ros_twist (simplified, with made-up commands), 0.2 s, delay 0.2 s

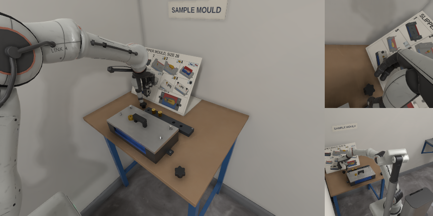R 696 280 79, -2 -2 -100, 76 65 -3, 59, tips 22 26 177, 34 106 179, 9 106 178, -14 57 94, -31 55 85. Base. Camera 226 -292 525, 60 54 -59, 64 -77 -6

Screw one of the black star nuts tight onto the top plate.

twist: {linear: {x: 0.002, y: -0.001, z: -0.005}, angular: {x: 0.00, y: 0.00, z: 0.00}}
gripper: {position: 0.059}
thumb: {thumb_x: 0.000, thumb_y: 0.000, thumb_z: 0.000}
index: {index_x: 0.000, index_y: 0.000, index_z: 0.000}
middle: {middle_x: 0.000, middle_y: 0.000, middle_z: 0.000}
ring: {ring_x: 0.000, ring_y: 0.000, ring_z: 0.000}
little: {little_x: 0.000, little_y: 0.000, little_z: 0.000}
cmd_vel: {linear: {x: 0.000, y: 0.000}, angular: {z: 0.00}}
